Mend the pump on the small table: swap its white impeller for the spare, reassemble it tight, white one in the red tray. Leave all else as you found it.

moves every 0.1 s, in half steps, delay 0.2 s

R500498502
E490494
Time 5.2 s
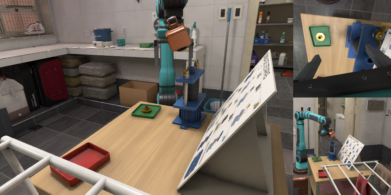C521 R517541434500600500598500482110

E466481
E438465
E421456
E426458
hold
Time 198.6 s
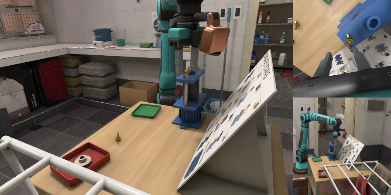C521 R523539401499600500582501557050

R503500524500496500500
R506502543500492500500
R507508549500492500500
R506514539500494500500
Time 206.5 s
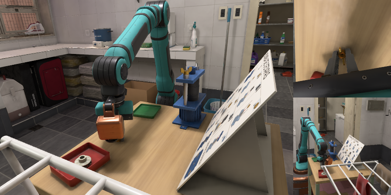C521 R466592391500600500600500502017

R502472502
R504446504
R520412512
R536390525
R559380537
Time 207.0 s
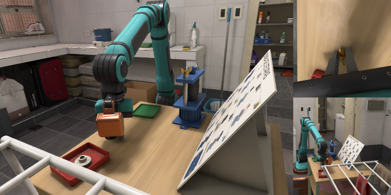C521 R466590391500600500600500502017

R577382547
R591394556
R599402562
R603412566
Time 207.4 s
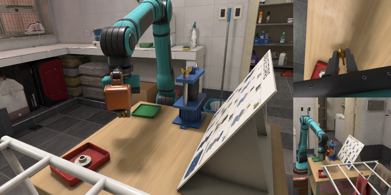C521 R473572395499600499600501502017

R609418568
R611424570
R615430572
R617436572
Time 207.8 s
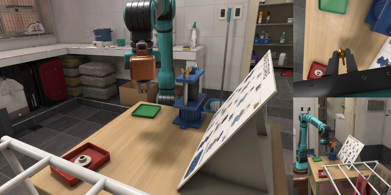C521 R489556405499600499600501502017

R619440574
R619444574
R621450576
R617462574
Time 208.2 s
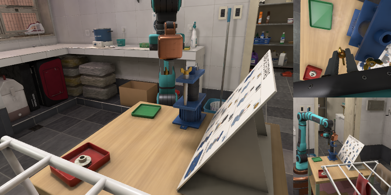C521 R509544417499600499600501502017

R611472570
R587488556
R561502539
R532508521
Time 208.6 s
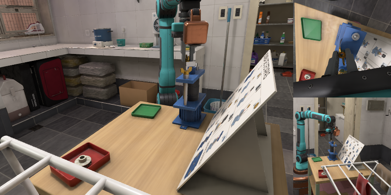C521 R529536430499600499600501502017

R514506508
hold
hold
hold
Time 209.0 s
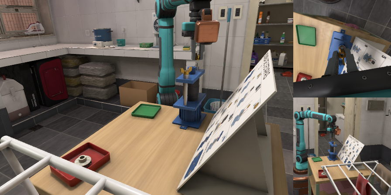C521 R539536436499600500600501502017

hold
hold
R498498504
hold
hold
R498498502
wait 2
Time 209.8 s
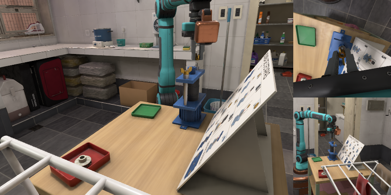C521 R539537436500600500600500502017

R500504502
R500510502
R500516502
R498518502500502498500
R498518502
R498516504
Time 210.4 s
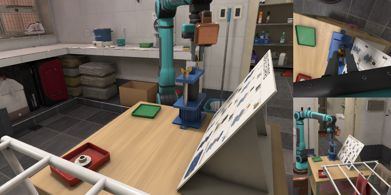C521 R539538436500600500600500502017

R500510504500500500500
R500504502500506502500
R498502502500546500500
R498502502500590500500
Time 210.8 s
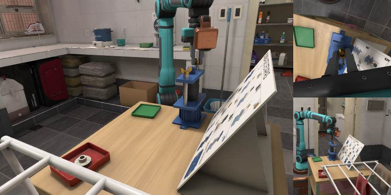C521 R539541436500600500600500501017

R498502502500626500500
R498502502500638500500
R498502501500640500500
R498502501500640500500
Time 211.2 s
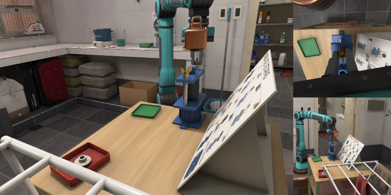C521 R539541436500600500592500461017

R499502501500640500500
R500502500500640500500
R500498500500612500500
R500494500500568500500
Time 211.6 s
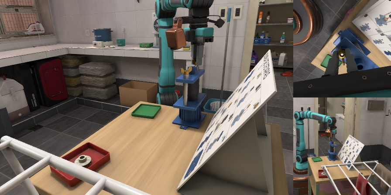C521 R539541436500600499543500410017

R500492500
hold
hold
R500492500500500500533
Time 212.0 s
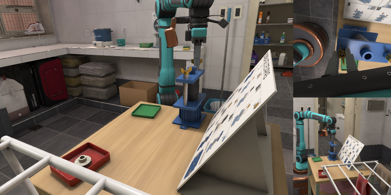C521 R539541436500600500485500401017

hold
hold
hold
hold
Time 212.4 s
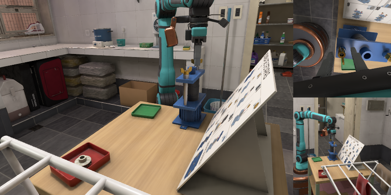C521 R539541436500600500484500401050

R497492509
R497484519
R481480531500492500500
R458486539500478500500
R453492548500464500500
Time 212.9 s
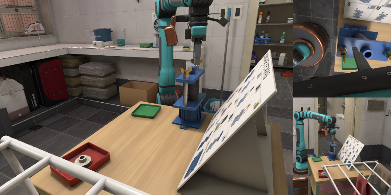C521 R539539437500600500484500401050

R474498555500458500500
R513498553500456500500
R546498542500458500500
R559498512500458500500
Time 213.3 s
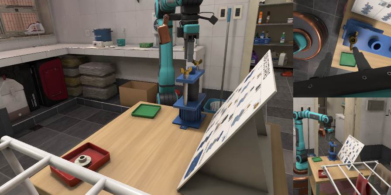C521 R533538445500600500504500400051

R557498482500456500500
R532500453500456500500
R498500437501456498500
R460500439501458498500
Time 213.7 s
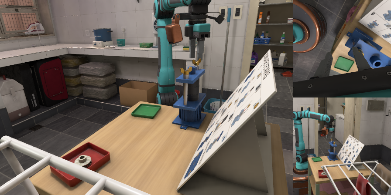C521 R542538447499600500529500404050

R431498452498458499500
R422498481498458499500
R427496513497456501500
R454496544499456502500
